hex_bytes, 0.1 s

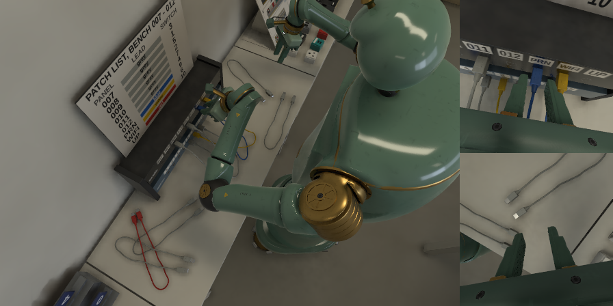R 177 823 785, -23 97 -8, -29 1 96, 33. L -96 813 538, -63 71 32, 47 1 88, 25. Base. Camera 998, -2 91 41, 100 2 0

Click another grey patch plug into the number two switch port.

800800800800800800B3E7D68817B07707FE88DB3E800800800
